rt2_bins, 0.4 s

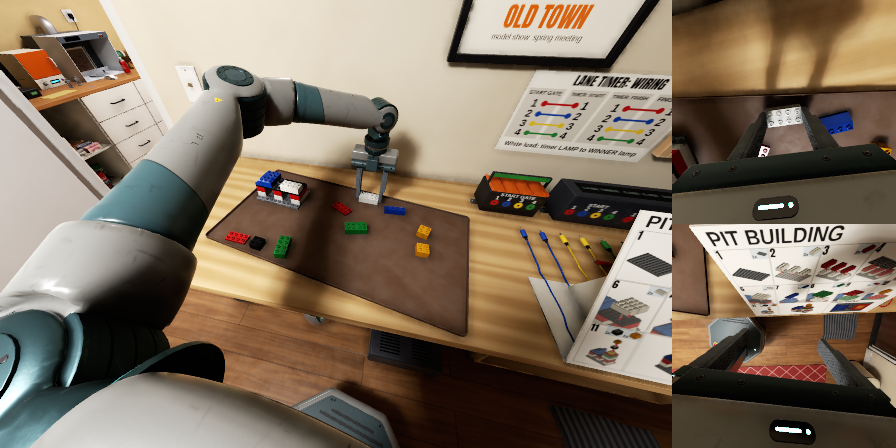R 415 -438 253, 0 0 -100, 0 -100 0, 128. L 721 161 25, 0 0 -100, 11 -99 0, 62. Base. Head 23 46. Camera 130 30 499, 64 28 -72, 39 -92 0

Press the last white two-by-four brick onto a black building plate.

0 128 128 128 128 128 128 0 116 168 167 127 128 126 151 128 128 128 128 128
